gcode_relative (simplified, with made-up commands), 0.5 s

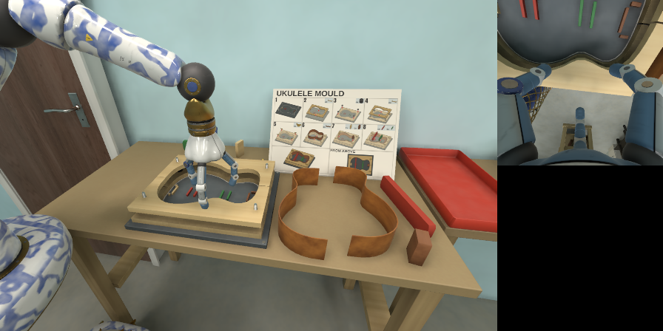R 323 -406 122, -1 1 -100, -38 -92 -1, 100, tips 0 -56 147, 49 28 147, -52 30 147. Base. Camera -118 -612 463, 84 20 -51, 21 -98 -4

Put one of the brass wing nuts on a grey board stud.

G91 G1 X0.0 Y0.0 Z0.0 A0.0 B0.0 C0.0 S136.4
M100 (thumb) 0.0 -20.9 1.0
M100 (index) 18.5 10.3 0.8
M100 (middle) -18.3 10.8 0.7
